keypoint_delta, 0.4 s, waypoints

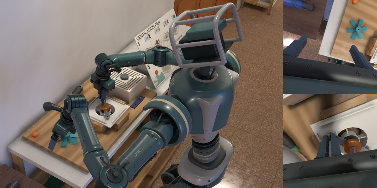R -120 1123 1333, -4 100 4, 79 6 -61, 8. L -239 1001 953, -33 93 17, 41 -1 91, 110. Base. Camera 1220, 4 63 77, 100 -6 0

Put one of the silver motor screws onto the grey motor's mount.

R500510499505500498496500501 L498501500501499500501500500 B500500500
